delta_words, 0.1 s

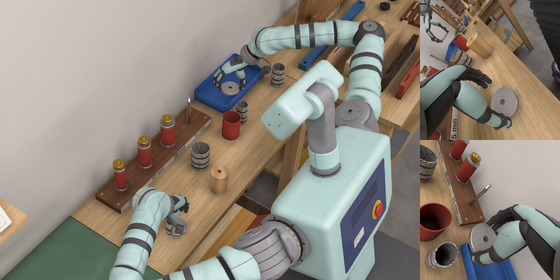R 95 1228 1398, 0 100 0, -100 0 1, 54, tips 12 6 105, 18 71 106, 3 72 105. L -53 1314 953, 0 100 1, -46 1 -89, 69, tips 12 1 104, 18 -80 106, 3 -80 106. Base. Camera 1350, 2 72 69, 100 -3 0

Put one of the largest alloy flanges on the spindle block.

R left 46 up 15 near 20 ccw 4 close 15t501510500i500493500m500497500 L right 0t500500500i500500500m500500500 B500500500
